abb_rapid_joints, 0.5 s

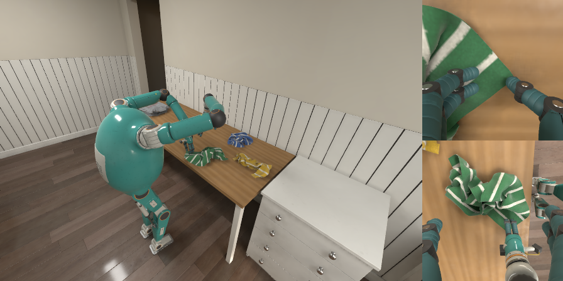R joints 104 62 -80 101 106 -89 -119, 451 -170 1062, 1 0 -100, -100 1 -1, 126, tips 0 -75 146, 12 74 147, -12 74 146. L joints 106 24 -113 94 -80 50 172, 397 -7 821, 0 -1 -100, 5 100 -1, 34, tips 0 26 146, 12 -25 146, -12 -25 146. Torso joints 485. Base. Camera -320 -978 1666, 60 60 -52, 73 -69 5
T_ROB_R: MoveAbsJ [104.3,62.5,-80.2,101.4,106.3,-88.7,-118.9], vmax, fine, tool0;
T_ROB_R: g_MoveTo 126.1;
T_ROB_R: Set_thumb [0.0,-75.4,145.5];
T_ROB_R: Set_index [11.5,74.4,147.0];
T_ROB_R: Set_middle [-11.5,73.7,146.3];
T_ROB_L: MoveAbsJ [106.1,24.5,-113.3,94.3,-80.3,49.9,172.0], vmax, fine, tool0;
T_ROB_L: g_MoveTo 34.3;
T_ROB_L: Set_thumb [0.0,26.1,145.6];
T_ROB_L: Set_index [11.5,-25.3,146.4];
T_ROB_L: Set_middle [-11.5,-25.5,146.4];
Set_torso [485.3];
Set_base [0.0,0.0,0.0];

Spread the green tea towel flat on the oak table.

T_ROB_R: Set_thumb [0.0,-75.3,145.6];
T_ROB_R: Set_index [11.5,73.6,146.7];
T_ROB_R: Set_middle [-11.5,72.9,146.6];
T_ROB_L: MoveAbsJ [105.8,24.2,-113.5,94.1,-80.6,49.6,172.2], vmax, fine, tool0;
T_ROB_L: g_MoveTo 34.7;
T_ROB_L: Set_thumb [0.0,26.4,145.6];
T_ROB_L: Set_index [11.5,-25.4,146.5];
T_ROB_L: Set_middle [-11.5,-25.4,146.5];
Set_base [-0.1,0.1,0.0];
